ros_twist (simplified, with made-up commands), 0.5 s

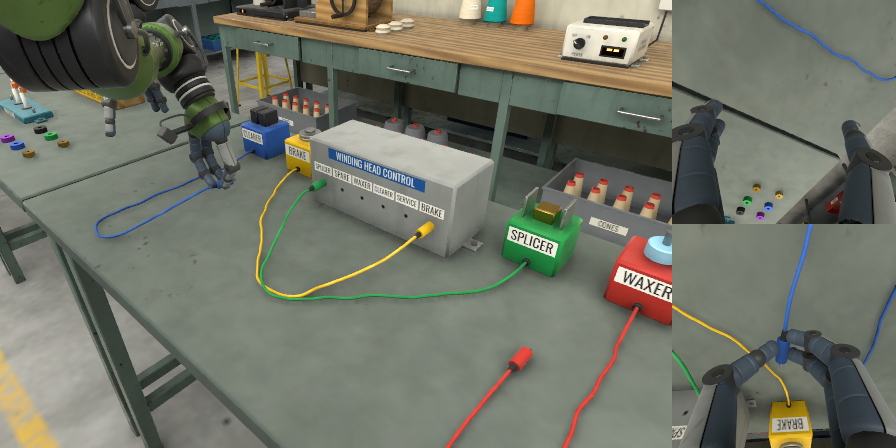R 544 -59 926, 7 0 -100, 34 94 2, 7, tips 0 -14 144, 12 11 146, -12 9 146. L 637 188 988, 0 0 -100, -100 0 0, 126, tips 0 75 145, 12 -74 147, -12 -74 147. Base. Camera -90 -527 1304, 79 31 -54, 34 -94 -3

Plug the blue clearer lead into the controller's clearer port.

right_twist: {linear: {x: -0.039, y: -0.221, z: 0.044}, angular: {x: 0.01, y: 0.02, z: 0.17}}
right_gripper: {position: 0.000}
right_thumb: {thumb_x: 0.000, thumb_y: 0.000, thumb_z: 0.000}
right_index: {index_x: 0.000, index_y: 0.000, index_z: 0.000}
right_middle: {middle_x: 0.000, middle_y: 0.000, middle_z: 0.000}
left_twist: {linear: {x: -0.001, y: -0.001, z: 0.000}, angular: {x: 0.00, y: 0.00, z: 0.00}}
left_gripper: {position: 0.126}
left_thumb: {thumb_x: 0.000, thumb_y: 0.000, thumb_z: 0.000}
left_index: {index_x: 0.000, index_y: 0.000, index_z: 0.000}
left_middle: {middle_x: 0.000, middle_y: 0.000, middle_z: 0.000}
cmd_vel: {linear: {x: 0.000, y: 0.000}, angular: {z: 0.000}}
